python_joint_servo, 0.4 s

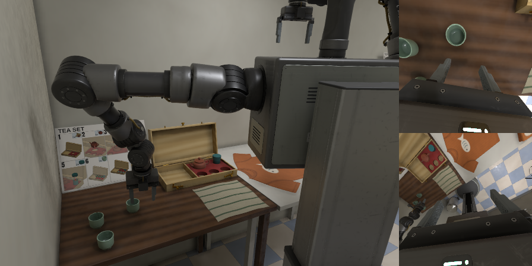R joints 167 -5 -147 82 -24 83 -171, 452 -65 673, 0 0 -100, 0 -100 0, 110. L joints 40 98 -94 128 -27 -31 115, 236 527 94, 23 5 -97, 22 -98 0, 66. Torso joints 820. Base. Camera -597 385 619, 95 -7 -31, -7 -100 2
right.servo_j([2.910, -0.094, -2.559, 1.436, -0.427, 1.451, -2.978])
right.gripper.move(0.110)
left.servo_j([0.698, 1.710, -1.645, 2.230, -0.463, -0.534, 2.000])
left.gripper.move(0.066)
torso.move(0.820)
base.move(0.000, 0.000, 0.000)

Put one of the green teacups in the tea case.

right.servo_j([2.910, -0.096, -2.561, 1.431, -0.427, 1.455, -2.980])
left.servo_j([0.648, 1.870, -1.890, 2.097, -0.151, -0.294, 1.732])
torso.move(0.819)
